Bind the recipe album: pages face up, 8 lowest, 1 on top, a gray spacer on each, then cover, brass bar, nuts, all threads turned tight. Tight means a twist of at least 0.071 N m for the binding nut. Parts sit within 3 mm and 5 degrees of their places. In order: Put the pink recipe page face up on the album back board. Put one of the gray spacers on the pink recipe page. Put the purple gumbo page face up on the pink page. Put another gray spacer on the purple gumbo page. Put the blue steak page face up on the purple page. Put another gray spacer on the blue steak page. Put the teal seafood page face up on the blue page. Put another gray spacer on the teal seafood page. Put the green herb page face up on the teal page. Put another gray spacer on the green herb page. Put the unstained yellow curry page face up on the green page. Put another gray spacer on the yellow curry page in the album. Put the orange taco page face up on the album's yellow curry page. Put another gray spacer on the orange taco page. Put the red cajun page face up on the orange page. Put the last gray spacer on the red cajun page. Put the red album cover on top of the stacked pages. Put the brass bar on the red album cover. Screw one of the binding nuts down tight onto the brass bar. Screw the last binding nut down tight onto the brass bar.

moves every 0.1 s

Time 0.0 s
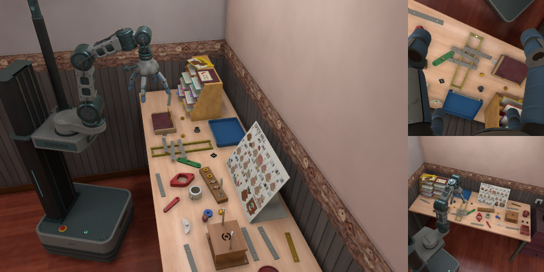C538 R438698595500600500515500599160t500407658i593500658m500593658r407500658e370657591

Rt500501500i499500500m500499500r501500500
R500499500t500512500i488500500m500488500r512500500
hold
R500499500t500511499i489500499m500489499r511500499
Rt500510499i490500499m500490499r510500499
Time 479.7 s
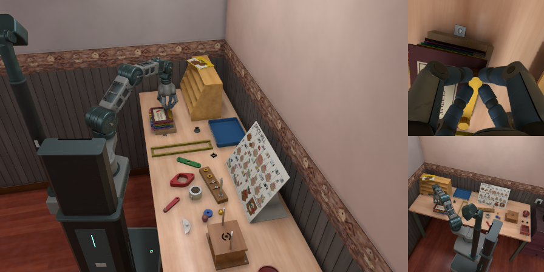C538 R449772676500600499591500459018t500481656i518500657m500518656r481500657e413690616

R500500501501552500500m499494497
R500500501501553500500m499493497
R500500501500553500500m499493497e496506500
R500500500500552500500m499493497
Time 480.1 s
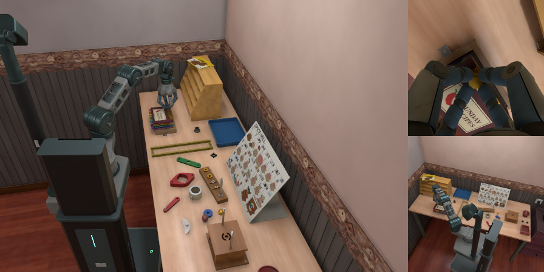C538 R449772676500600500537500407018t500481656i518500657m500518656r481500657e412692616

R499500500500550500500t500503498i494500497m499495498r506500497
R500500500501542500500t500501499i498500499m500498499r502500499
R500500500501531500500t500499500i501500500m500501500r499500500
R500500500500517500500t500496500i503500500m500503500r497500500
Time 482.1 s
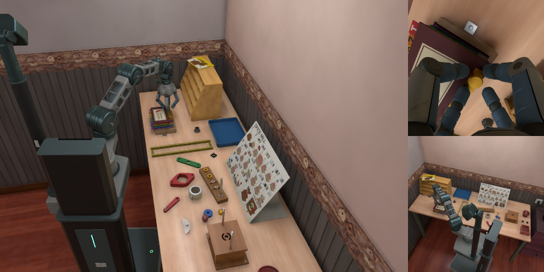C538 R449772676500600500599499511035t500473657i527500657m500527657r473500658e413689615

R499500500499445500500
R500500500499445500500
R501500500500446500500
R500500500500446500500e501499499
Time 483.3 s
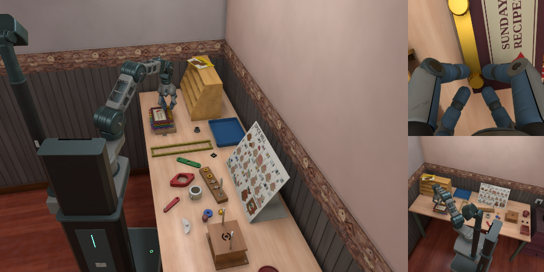C538 R449772676500600500422500563030t500477657i524500657m500525657r475500658e417685614

R500500500500476500500t500505500i496500500m500495500r506500500
R499500500500489500500t500503500i496500500m500495500r505500500
Rt500499500i501500500m500495500r504500500
Rt500503499i495500498m500496498r504500498
Rt500505498i494500497m500496497r506500497
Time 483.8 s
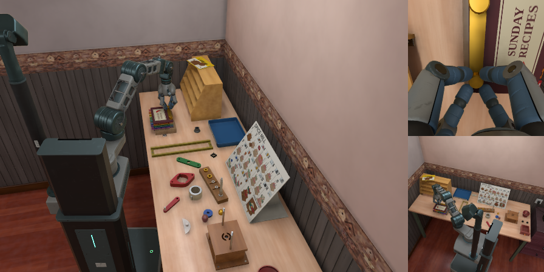C538 R449772676500600500413500550021t500480657i520500657m500520658r480500658e418685614

R500500500500502500500i492500497m500495497r506500496
R500500500500509500500
R500500500500518500500t500504498
R500500500500532500500
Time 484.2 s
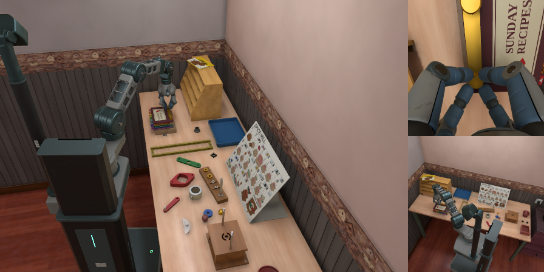C538 R449772676500600500421500561019t500482657i519500657m500519656r481500657e418685614

R500500500500545500500i493500497m500495498r506500498
R500500500500551500500t500505498i492500496m500494497r507500497
R500500500500550500500i491500496m500493497r508500497
R500500500500541500500t500506497r508500496e494505502
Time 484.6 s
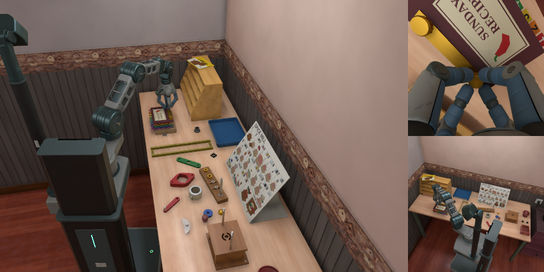C538 R449772676500600500478500597018t500482657i518500657m500519656r482500657e416686615

R500500500500532500500i491500496
R500501500500527500500t500503498i494500497m500497498r504500498
R500502501500526500500
R500502501500526500500
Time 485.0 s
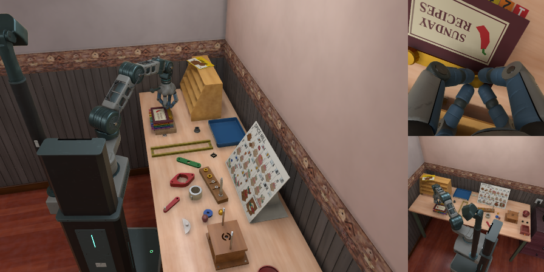C538 R449772676500600500521500598016t500483656i517500656m500518655r483500656e415687615

R500502500501526500500
R500502500501526500500
R500502500500526500500
R500502501500526500500
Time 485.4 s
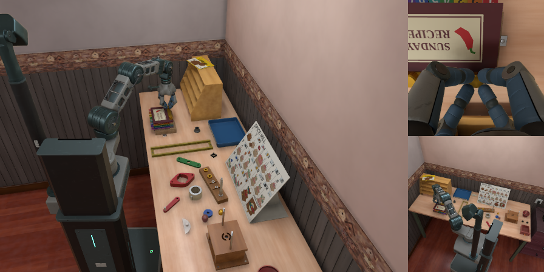C538 R449772676500600500556500583015t500483655i517500656m500518655r483500656e414688615

R501502500500526500500
R501502500500526500500
R500502500500526500500
R500502500500526500500t500502500m500499500
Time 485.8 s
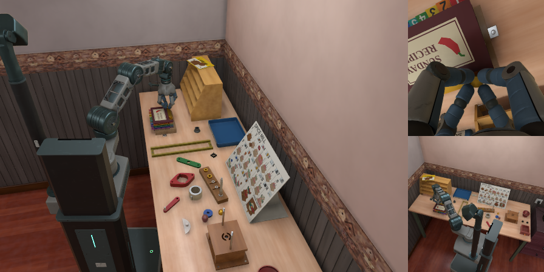C538 R449772676501600500583500556015t500483655i517500655m500517655r483500656e413688615

R501502500500526500500
R501503500500526501500r504500498
R501503500500526501500
R501503500500526500500i497500499
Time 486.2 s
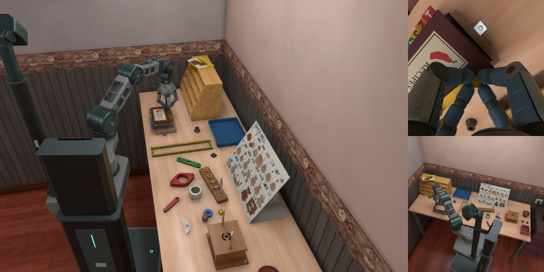C538 R449772676500600500598500521015t500484656i516500655m500518655r483500656e413689615

R501503500500526500500
R501503500500526500500
R501503500500526500500
R500503500500526500500
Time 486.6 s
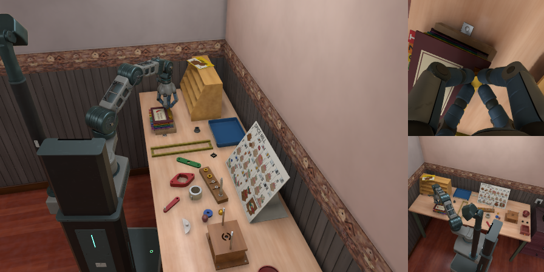C538 R449772676500600500599500483015t500484656i516500655m500518655r483500655e413689615

R501503500500526500500
R501503500500526500500t500502499
R501503500500527500500r502500500
R501503500500527500500
